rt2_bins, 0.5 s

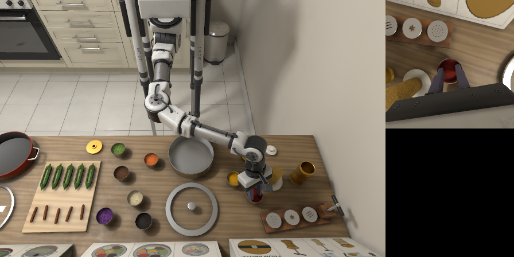R 876 302 49, 34 16 -93, 43 -90 1, 27. Base. Camera 1132 40 883, -55 5 -83, 6 100 2

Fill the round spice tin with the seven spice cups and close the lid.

0 112 97 179 128 128 116 182 128 128 128
